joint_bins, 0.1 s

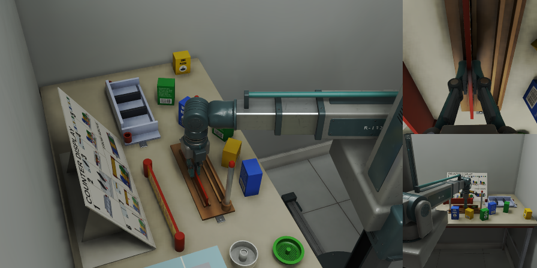R joints -78 84 83 83 0 -84 -114, 182 608 891, 0 0 -100, 20 -98 0, 5. Torso joints 691. Base. Camera -703 764 1963, 69 -13 -71, -15 -99 4

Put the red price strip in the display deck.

128 131 128 128 128 125 128 0 128 128 128 128
